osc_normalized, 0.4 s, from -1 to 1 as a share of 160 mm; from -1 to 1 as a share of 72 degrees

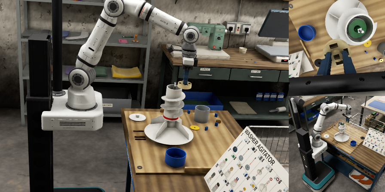R 547 -175 360, 0 0 -100, 21 98 0, 23. Base. Camera 88 -1752 917, 16 91 -37, 99 -13 9

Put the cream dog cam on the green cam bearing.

[-0.149, 0.372, 0.066, -0.005, -0.002, -0.007, 0.68, 0.000, 0.000, 0.000]
